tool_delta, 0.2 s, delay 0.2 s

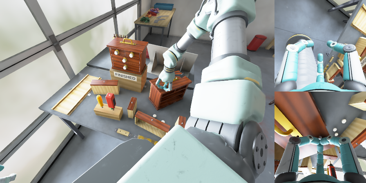R 178 528 515, -1 100 0, -54 0 -84, 1, tips 0 -9 132, 7 4 132, -7 4 132. L -450 461 38, -7 95 30, -55 -29 78, 43, tips 0 30 147, 26 -15 147, -26 -15 147. Base. Head -40 47. Camera 1511, 0 73 68, 100 0 0

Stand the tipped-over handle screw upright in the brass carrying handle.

R500500490500500500499t500503499i497498498m502499498 L500500500500500500499t500500500i500500500m500500500 B500500500 E500500
